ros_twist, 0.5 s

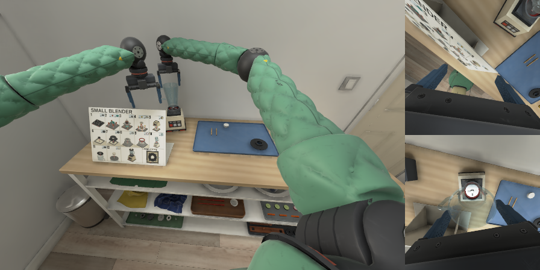R 1019 -225 318, 0 0 -100, -8 -100 0, 102. L 798 -57 320, 0 0 -100, 0 -100 0, 110. Base. Camera 147 -39 595, 71 -34 -62, -42 -91 0

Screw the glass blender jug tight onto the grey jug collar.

right_twist: {linear: {x: 0.000, y: 0.001, z: -0.023}, angular: {x: 0.00, y: 0.00, z: 0.00}}
right_gripper: {position: 0.097}
left_twist: {linear: {x: 0.000, y: 0.001, z: 0.000}, angular: {x: 0.00, y: 0.00, z: 0.00}}
left_gripper: {position: 0.110}
cmd_vel: {linear: {x: 0.000, y: 0.000}, angular: {z: 0.000}}
